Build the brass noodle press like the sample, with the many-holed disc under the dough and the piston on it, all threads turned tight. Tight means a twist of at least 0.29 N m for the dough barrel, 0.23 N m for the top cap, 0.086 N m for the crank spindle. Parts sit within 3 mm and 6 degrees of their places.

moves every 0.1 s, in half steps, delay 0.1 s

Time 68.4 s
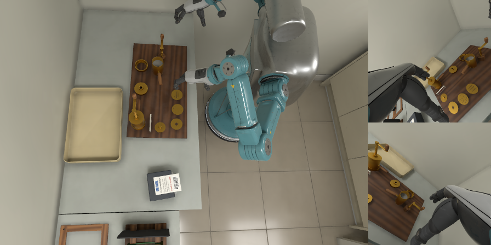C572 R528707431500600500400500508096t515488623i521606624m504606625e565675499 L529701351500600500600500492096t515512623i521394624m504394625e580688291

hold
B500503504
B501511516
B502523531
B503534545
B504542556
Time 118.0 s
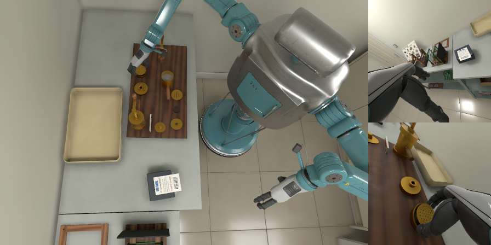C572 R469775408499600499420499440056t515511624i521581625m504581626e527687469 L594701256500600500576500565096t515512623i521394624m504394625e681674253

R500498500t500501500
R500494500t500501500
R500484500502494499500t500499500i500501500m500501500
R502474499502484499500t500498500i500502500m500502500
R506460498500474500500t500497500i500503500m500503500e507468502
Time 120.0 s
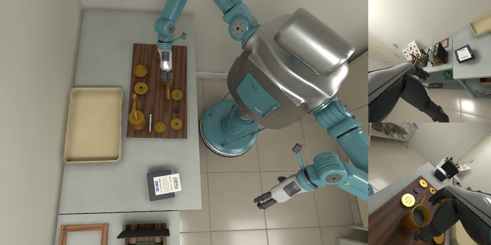C572 R504752393500600500501500400079t515499624i521594625m504594626e535675473 L594701256500600500576500565096t515512623i521394624m504394625e681674253

hold
hold
hold
R500512500t500501500i500499500
R499526498t500508501i500495501m500498500
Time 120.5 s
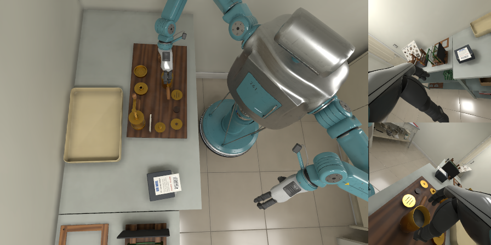C572 R505752393500600500502500400079t515499624i521594625m504594626e535675473 L594701256500600500576500565096t515512623i521394624m504394625e681674253

R499536498t500502500i500498500
R500536500t500506500i500496500
R500530500t501513500i500491500m500495499
R500520500t500501500i500499500m500499500
R500510500t500495500i500503500
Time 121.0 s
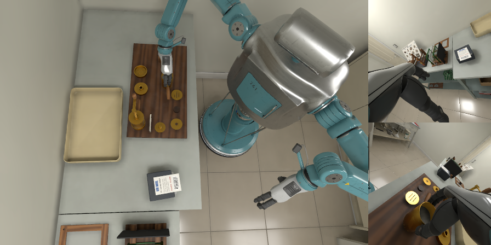C572 R505760392500600500502500400062t515510625i521586626m504590625e532679472 L594701256500600500576500565096t515512623i521394624m504394625e681674253

hold
hold
hold
hold
Rt500504500i500496500m500495500
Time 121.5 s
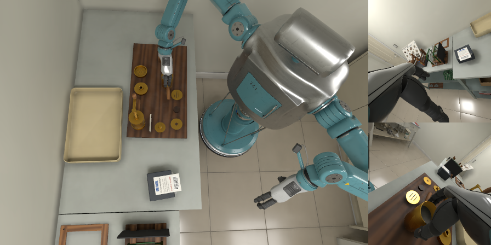C572 R505761392500600500502500400073t515503625i521590626m504591626e532680472 L594701256500600500576500565096t515512623i521394624m504394625e681674253

Rt500509500i500490500m500489500
Rt500510500i500489500m500488500
Rt500509500i500489500m500488500
Rt500509500i500501500m500500499
Rt500505499i500497499m500498499
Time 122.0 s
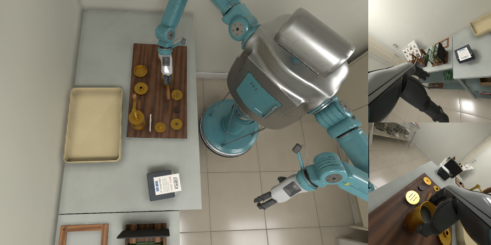C572 R505761392500600500502500400055t515511625i521581626m504581626e532680472 L594701255500600500576500565096t515512623i521394624m504394625e681674253

Rt501518497i499488498m500493498
Rt502530493i499478496m500487497
R500496500502496499500t502532493i499476496m500486497
R500490500500490500500t503535491i499474494m500484496
R498482501500480500500
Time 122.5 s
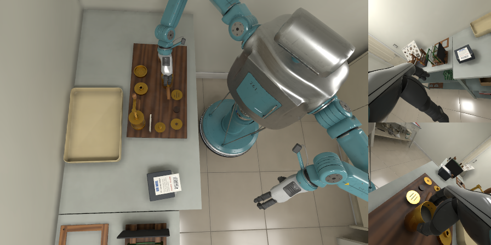C572 R505761392500600501504501400052t515513624i521580625m504580625e532680472 L594701256500600500576500565096t515512623i521394624m504394625e681674253

R496472501500470500500i499476495
R488468503500464500500
R479466508500462500500
R468470513500462500500
R461476517500462500500
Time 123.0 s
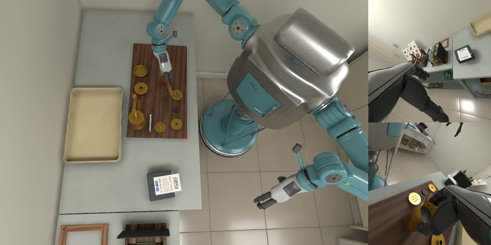C572 R502754394500600500532500405051t516513625i521579625m503579625e530684471 L594701256500600500576500565096t515512623i521394624m504394625e681674253

R455484519500464500500
R450488521500464500500
R448492523500462500500t501536491
R448494523502462499500
R448496523502464499500
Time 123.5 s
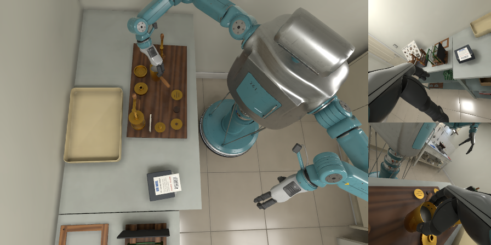C572 R490751399500600499562499421051t515513625i521579625m503579625e523696465 L594701256500600500576500565096t515512623i521394624m504394625e681674253

R448498523502464499500
R450500523501462502500
R452500520501462502500
R455502519502462501500
R461502517502462501500e470498438
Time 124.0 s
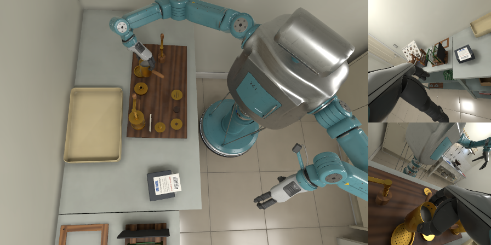C572 R477752405501600499584499446051t515513625i521579625m503579625e515707450 L594701256500600500576500565096t515512623i521394624m504394625e681674253

R468504513502462501500e472478446
R474504512502464501500e474464453
R480504510502468501500e481464462
R486504508502474501500e488474472
R493502504501484502500e491488484
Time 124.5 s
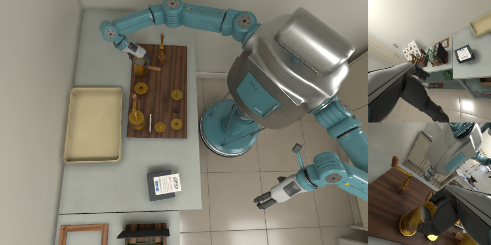C572 R470754408501600500597499475051t515513625i521579625m503579625e508702437 L594701256500600500576500565096t515512623i521394624m504394625e681674253

R498500501501492502500e496494495
hold
hold
hold
hold
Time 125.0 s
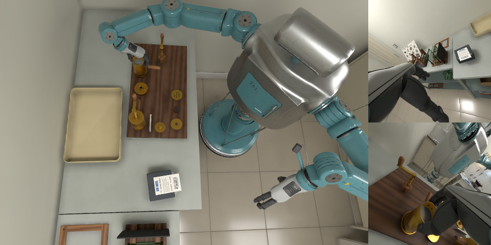C572 R469754408500600500598500481051t515513625i521579625m503579625e508700435 L594701256500600500576500565096t515512623i521394624m504394625e681674253

R501502502502500499500
R502506501
R502508499502500499500
R500506500
R500506500
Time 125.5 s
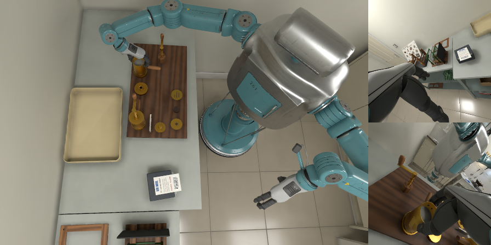C572 R469756409500600501598500481051t515513625i521579625m503579625e508701435 L594701256500600500576500565096t515512623i521394624m504394625e681674253

R502508499
R502510499
R500508500
R500504500
hold
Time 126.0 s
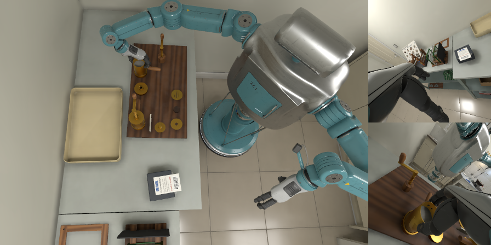C572 R469758409500600502598500481051t515513625i521579625m503579625e508702434 L595701256500600500576500565096t515512623i521394624m504394625e681674253

hold
R500504500499516498500
R500506500499536498500
R500508500500566500500
R501508498502592499500
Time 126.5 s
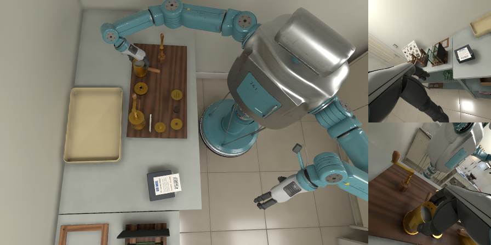C572 R469758408501600501594500465051t514513625i521579625m503579625e508702436 L595701256500600500576500565096t515512623i521394624m504394625e681674253

R501508498500608500500
R499508498499612498500
R499508498499612498500
R499508498500612500500
R499508498498610501500t502536490m502486497
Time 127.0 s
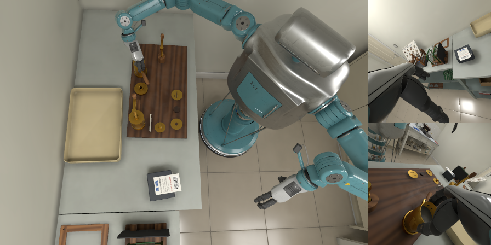C572 R469759408502600502526501403051t514513625i521579625m503579625e519699459 L595701256500600500576500565096t515512623i521394624m504394625e681674253

R498508499498606501500
R498508501498594499500
R500508500498578501500e529476527
R500508500500570500500e519486515
R500508500500566500500e513490511
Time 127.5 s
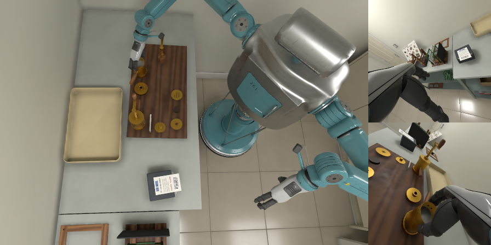C572 R469759408501600500446500416051t513512624i521578625m505579625e531688472 L595701255500600500576500566096t515512623i521394624m504394625e681674253

R500508500499566498500
R500508500499566498500
R500508500500570500500
R498508501500580500500t506536491m500486497
R498508501500592500500
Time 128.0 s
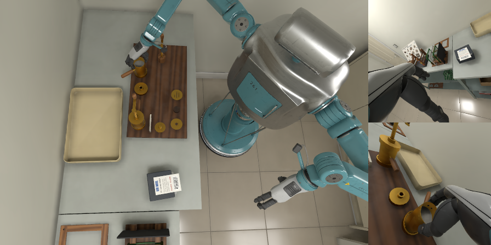C572 R469759407501600499408500461051t512512624i521578625m505579625e532686474 L595701256500600500576500565096t515512623i521394624m504394625e681674253

R496508501500602500500
R496508501500608500500
R498508501502610499500
R498508501502612499500
R498508501502612499500e447550417
